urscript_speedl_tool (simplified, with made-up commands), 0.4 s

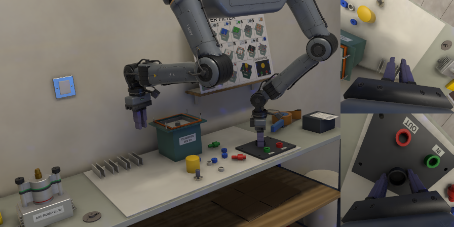R 368 621 1575, 0 100 0, -23 0 -97, 55. L -153 413 1335, 0 100 1, -69 0 -72, 16. Base. Camera 651, -3 27 96, 100 9 0

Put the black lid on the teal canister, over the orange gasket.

right: speedl(in_tool([0.000, 0.000, 0.000, 0.00, 0.00, 0.00]), a=5)
right: rq_move(158)
left: speedl(in_tool([0.000, 0.000, 0.000, 0.00, 0.00, 0.00]), a=5)
left: rq_move(210)
set_base([0.000, 0.000, 0.000])
